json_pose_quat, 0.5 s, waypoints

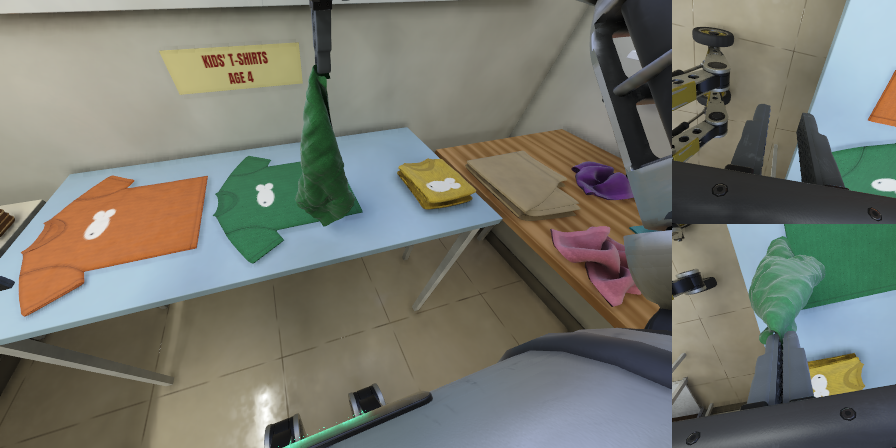R 523 -128 405, 2 -1 -100, 100 -1 2, 2. L 347 349 242, 0 -8 -100, 100 -3 0, 25. Base. Head -17 49. Camera 115 -23 502, 63 -19 -75, -30 -96 0
{"right": {"position": [0.523, -0.128, 0.405], "rotation": [0.010, 0.711, 0.703, 0.003], "gripper": 0.002}, "left": {"position": [0.347, 0.349, 0.242], "rotation": [0.029, 0.718, 0.695, -0.031], "gripper": 0.025}, "base": [0.000, 0.000, 0.000], "head": [-0.300, 0.852]}

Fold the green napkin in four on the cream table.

{"right": {"position": [0.461, -0.101, 0.426], "rotation": [0.023, 0.711, 0.703, 0.020], "gripper": 0.000}}
